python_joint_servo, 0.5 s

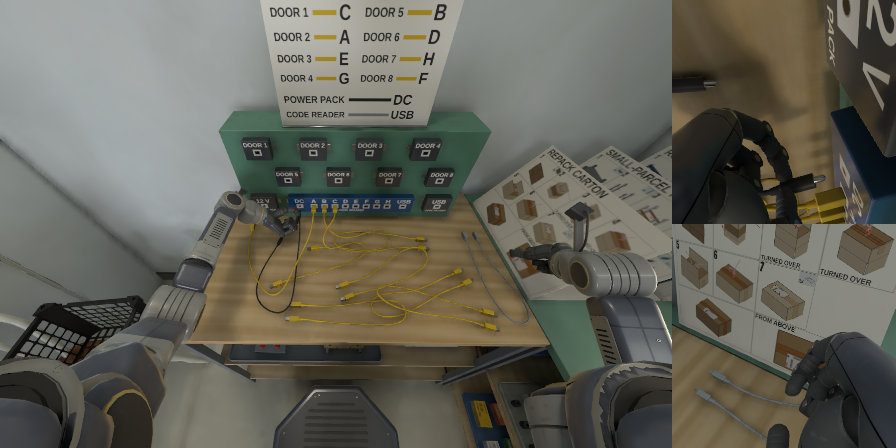R joints 102 50 -78 113 33 -73 90, 449 -468 172, 59 27 -76, 23 -96 -16, 14, tips 17 26 106, 17 68 107, 7 44 74, -10 41 66, -22 39 59. L joints 26 50 -39 44 78 -73 108, 660 125 78, 40 -91 -5, 11 -1 99, 1, tips 17 -35 107, 22 -56 109, 6 -45 62, -10 -43 56, -22 -42 51. Torso joints 605. Base. Head 0 48. Camera 112 0 645, 67 0 -74, 1 -100 0
right.servo_j([1.777, 0.867, -1.359, 1.967, 0.577, -1.273, 1.580])
right.gripper.move(0.014)
right.move_thumb(0.017, 0.026, 0.106)
right.move_index(0.017, 0.068, 0.107)
right.move_middle(0.007, 0.044, 0.074)
right.move_ring(-0.010, 0.041, 0.066)
right.move_little(-0.022, 0.039, 0.059)
left.servo_j([0.450, 0.877, -0.680, 0.765, 1.361, -1.281, 1.879])
left.gripper.move(0.001)
left.move_thumb(0.017, -0.035, 0.107)
left.move_index(0.022, -0.056, 0.109)
left.move_middle(0.006, -0.045, 0.062)
left.move_ring(-0.010, -0.043, 0.056)
left.move_little(-0.022, -0.042, 0.051)
torso.move(0.605)
base.move(0.000, 0.000, 0.000)
head.move(0.006, 0.834)

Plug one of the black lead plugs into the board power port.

right.servo_j([1.778, 0.867, -1.359, 1.968, 0.578, -1.273, 1.579])
right.gripper.move(0.015)
right.move_thumb(0.017, 0.026, 0.107)
left.servo_j([0.403, 0.949, -0.676, 0.655, 1.377, -1.330, 1.893])
left.gripper.move(0.000)
left.move_thumb(0.018, -0.046, 0.101)
left.move_index(0.021, -0.045, 0.102)
left.move_middle(0.006, -0.045, 0.063)
